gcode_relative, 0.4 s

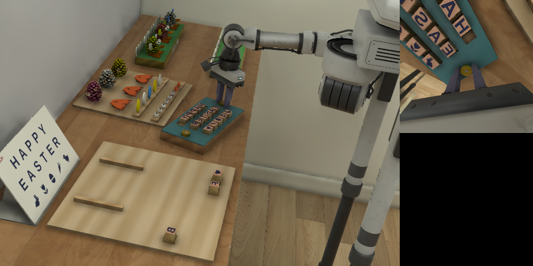R 542 -367 844, 0 0 -100, 75 -66 0, 26. Base. Camera 466 1363 1661, 7 -88 -48, -98 -15 13

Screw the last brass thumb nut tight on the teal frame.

G91 G1 X0.0 Y0.0 Z0.0 A0.1 B-0.2 C-40.3 S17.9
